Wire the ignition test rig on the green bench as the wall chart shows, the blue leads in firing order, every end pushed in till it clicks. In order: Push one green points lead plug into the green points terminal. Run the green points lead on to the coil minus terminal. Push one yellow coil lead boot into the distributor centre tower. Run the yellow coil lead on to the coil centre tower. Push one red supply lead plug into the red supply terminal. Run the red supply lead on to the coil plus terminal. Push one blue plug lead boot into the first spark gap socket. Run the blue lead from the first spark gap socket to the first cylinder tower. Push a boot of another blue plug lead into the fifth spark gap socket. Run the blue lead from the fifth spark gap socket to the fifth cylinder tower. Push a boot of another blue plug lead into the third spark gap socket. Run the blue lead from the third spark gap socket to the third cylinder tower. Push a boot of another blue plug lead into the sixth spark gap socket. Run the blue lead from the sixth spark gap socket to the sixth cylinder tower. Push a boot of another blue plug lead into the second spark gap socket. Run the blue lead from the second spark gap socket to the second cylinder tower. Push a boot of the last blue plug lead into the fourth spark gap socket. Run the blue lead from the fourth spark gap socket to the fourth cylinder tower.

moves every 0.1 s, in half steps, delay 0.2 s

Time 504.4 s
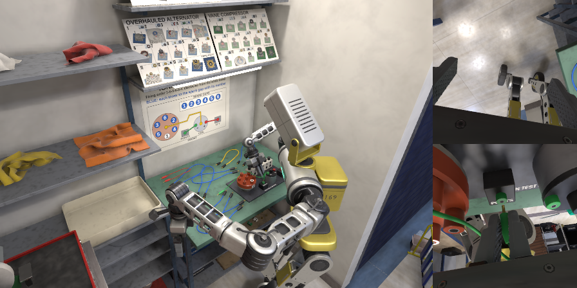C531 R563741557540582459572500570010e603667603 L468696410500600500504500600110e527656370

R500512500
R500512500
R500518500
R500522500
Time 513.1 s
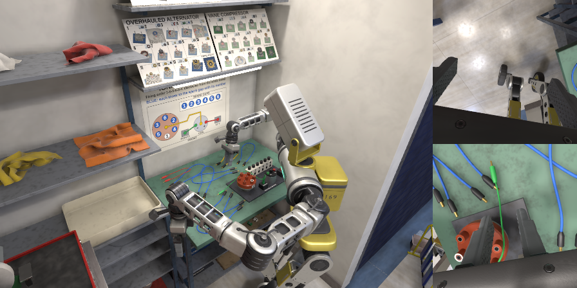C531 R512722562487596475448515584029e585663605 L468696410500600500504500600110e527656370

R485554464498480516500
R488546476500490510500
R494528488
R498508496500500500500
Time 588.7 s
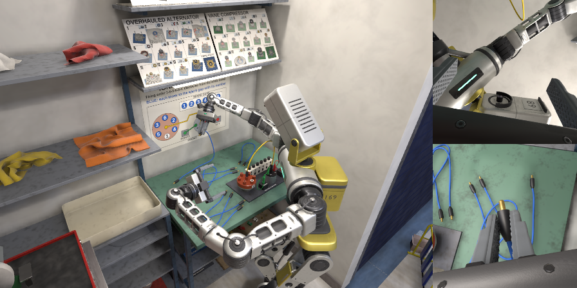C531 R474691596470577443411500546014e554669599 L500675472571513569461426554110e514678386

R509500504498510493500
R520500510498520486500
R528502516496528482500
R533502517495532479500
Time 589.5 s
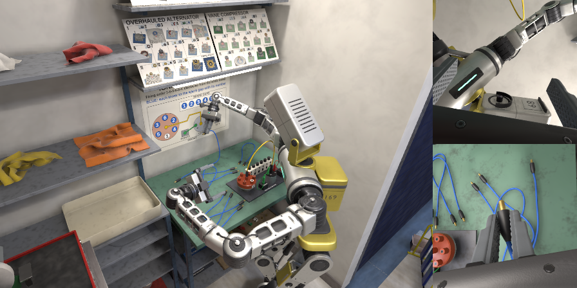C531 R481691599469580448428516568014e563669603 L500675472571513569461426554110e514678386

R547504520493542470500
R547506517493544470500
R548508516493544470500
R550508517493542470500
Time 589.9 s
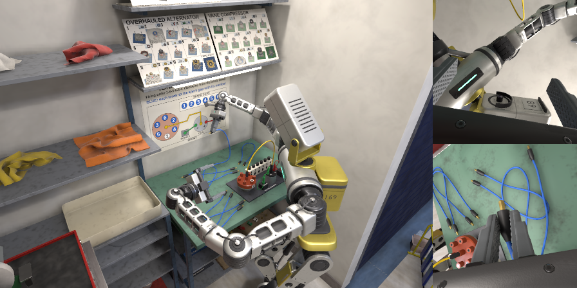C531 R492692604471583453459533585014e572669605 L500675472571513569461426554110e514678386

R551510515491542468500
R550512512491542468500
R552514511490542470500
R554516508489542467500
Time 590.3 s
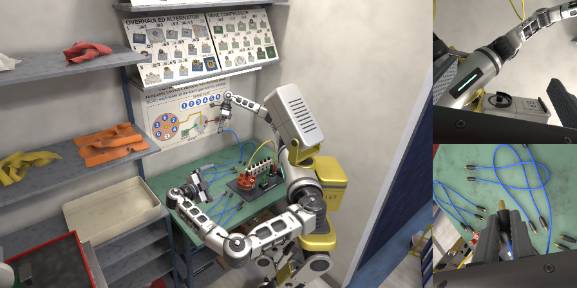C531 R501694607475587457491542590014e580669606 L500675472571513569461426554110e514678386

R556520504488542466500
R556524502488540466500
R560526497487540468500
R558528493487540468500e541502498
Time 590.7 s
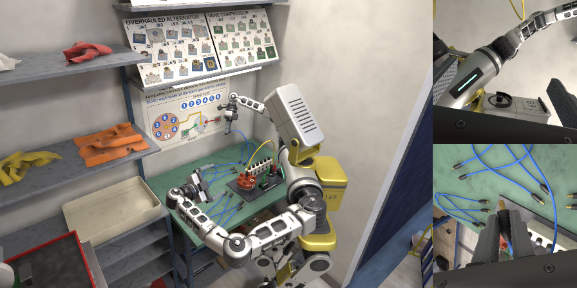C531 R514698609483589457535546581014e587668606 L500675472571513569461426554110e514678386

R557530487485540467500e538504496
R554530480485538467500
R552530474483538465500
R551532465481536466500
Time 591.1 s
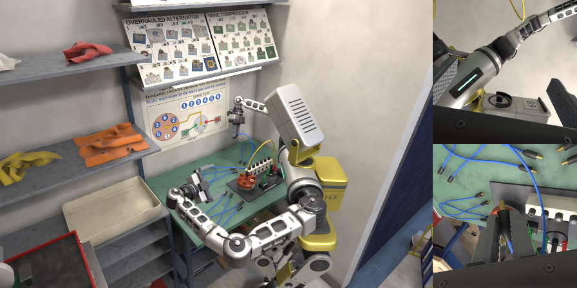C531 R526704607490587452568541561014e596668605 L500675471571513569461426554110e514678386

R546534454481536466500
R540534445479536467500
R538534439479534467500e536496489
R535534436478534469500
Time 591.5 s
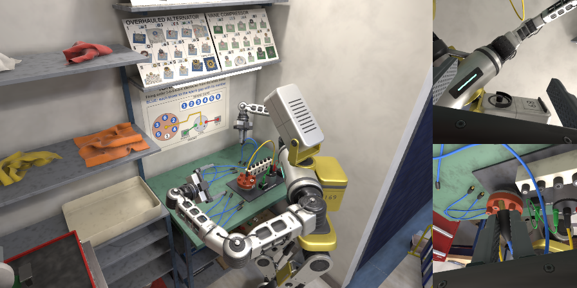C531 R537711600497582442590527534014e605667603 L500675472571513569461426554110e514678386

R527530440477532471500
R522530447479528472500
R513542465484518481500
R506556482492510491500
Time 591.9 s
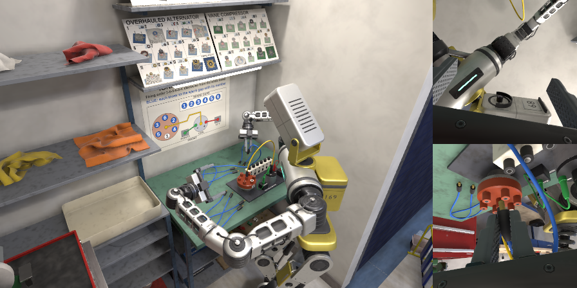C531 R544718586499571430599508507014e611665601 L500675472571513569461426554110e514678386

R502554494
R501542498
R500524500500500500500
hold
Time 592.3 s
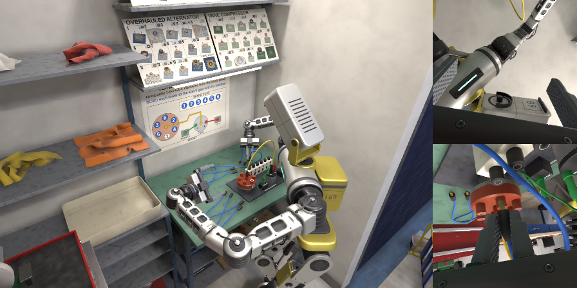C531 R546729581499566424600499497014e610665601 L500675472571513569461426554110e514678386

hold
hold
R502502501
R502506501e503508500
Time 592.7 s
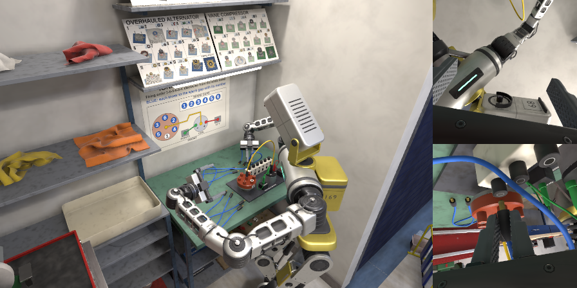C531 R546732581499565424600499497014e609665601 L500675471571513569461426554110e514678386

R502510501
R500510500
R500510500
R500512500
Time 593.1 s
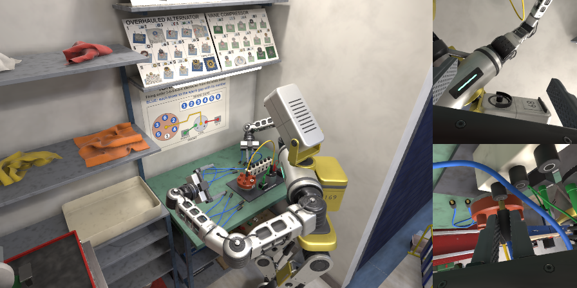C531 R546733581498566424600499497014e609666601 L500675472571513569461426554110e514678386

R502512501
R502514501
R500516500503500500500
R500516500
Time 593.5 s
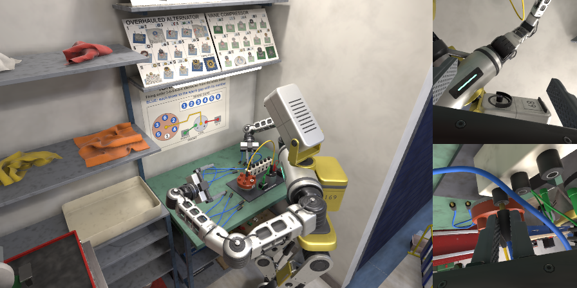C531 R546735581498565424600499497014e608666602 L500675471571513569461426554110e514678386

R500518500504500498500
R500520500
R500522500504500501500
R502516501504500501500
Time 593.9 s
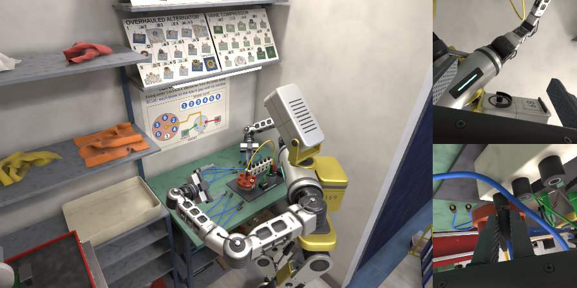C531 R546737581499566425600499497014e607667602 L500675471571513569461426554110e514678386

hold
hold
R500510500
R500504500506500499513
hold
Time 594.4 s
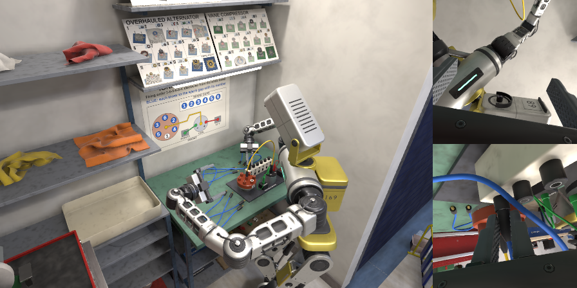C531 R546737581498566424600499497014e607667602 L500675471571513569461426554110e514678386

R500500500
hold
hold
hold
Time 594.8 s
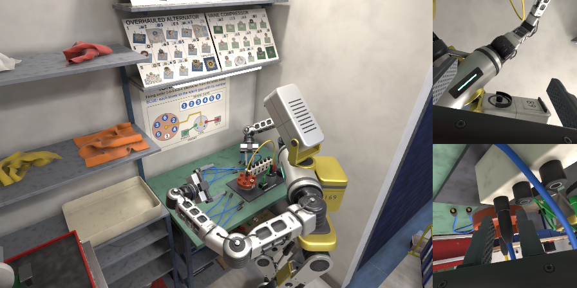C531 R546738581499567426600499497027e607666602 L500675471571513569461426554110e514678386

R499486519
R499472539
R500462554
R498458560
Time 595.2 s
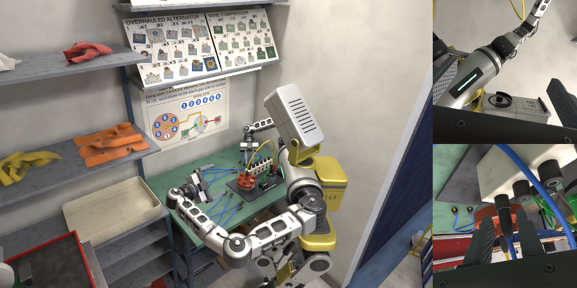C531 R546735584499567426600499497027e607666602 L500675471571513569461426554110e514678386

R496454566502496504500
R492454568506492512505e489512504
R482458564515482526500e493512502
R474464555523474537500
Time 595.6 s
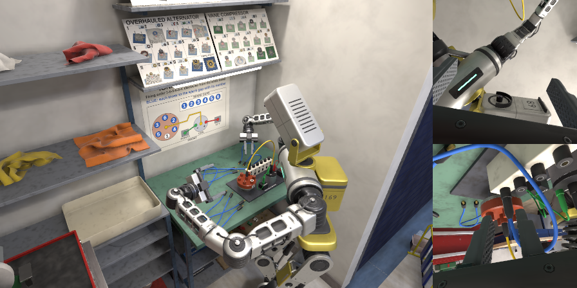C531 R545726597498568427600501499029e606666602 L500675472571513569461426554110e514678386

R465472544527470540500
R459478532527468540500
R457486521530468540500
R455490514530468540500
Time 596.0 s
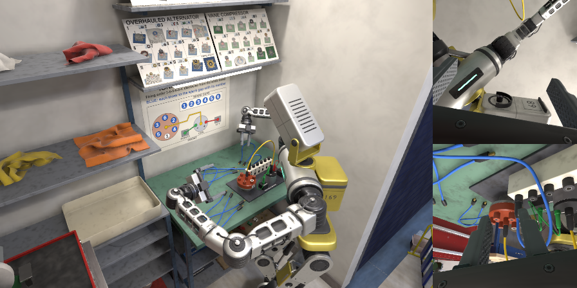C531 R539719609492579439594526520032e604668603 L500675471571513569461426554110e514678386

R452494507530468540500
R447498501530468540500
R445502497531468538500
R445504494533466537500
